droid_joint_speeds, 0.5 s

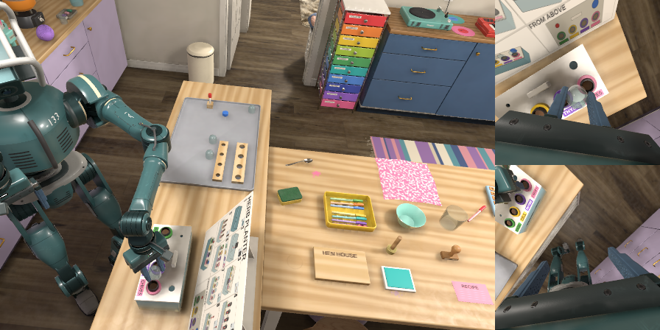R joints 140 39 -109 102 -50 97 -121, 383 -165 378, 0 0 -100, 0 -100 0, 110. L joints 90 7 -92 58 -97 81 48, 601 21 135, 18 -2 -98, -6 -100 1, 36. Torso joints 413. Base. Camera 1055 -180 1084, -42 55 -72, 74 66 7

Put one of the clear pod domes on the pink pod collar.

[0.00, 0.00, 0.00, 0.00, 0.00, 0.00, 0.00, 0.00, -0.02, -0.20, 0.00, -0.31, 0.00, -0.03, -0.14, 0.69, 0.000, 0.000, 0.000, 0.000]
